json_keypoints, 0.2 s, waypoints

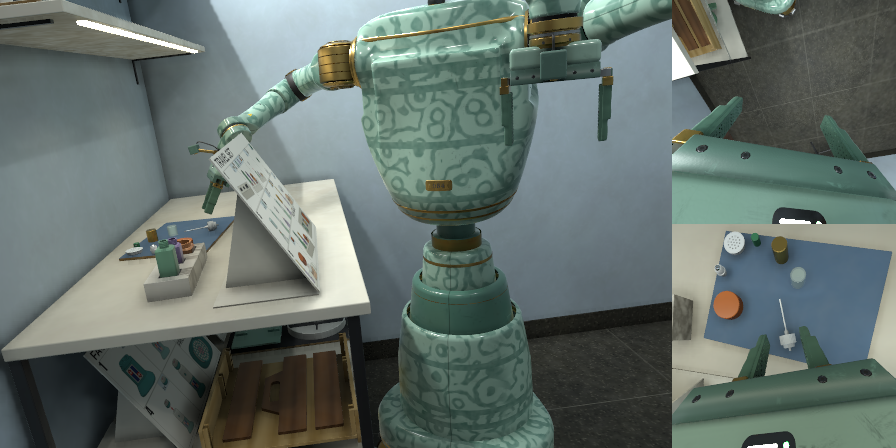R 196 -615 74, 35 -35 -87, -71 -70 0, 43. L 467 245 256, 0 0 -100, 0 100 0, 110. Base. Camera 1255 268 369, -87 -42 -28, -40 91 -11
{"right": {"points": [153.8, -573.1, 178.1, 217.8, -593.3, 73.8, 173.3, -637.5, 73.9]}, "left": {"points": [467.5, 245.1, 376.0, 467.3, 310.1, 256.0, 467.4, 180.1, 256.0]}, "base": [0.0, 0.0, 0.000]}

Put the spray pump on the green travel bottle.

{"right": {"points": [153.0, -573.2, 165.8, 216.9, -593.4, 61.4, 172.5, -637.5, 61.6]}, "left": {"points": [467.4, 245.2, 376.0, 467.2, 310.1, 256.0, 467.3, 180.1, 256.0]}}
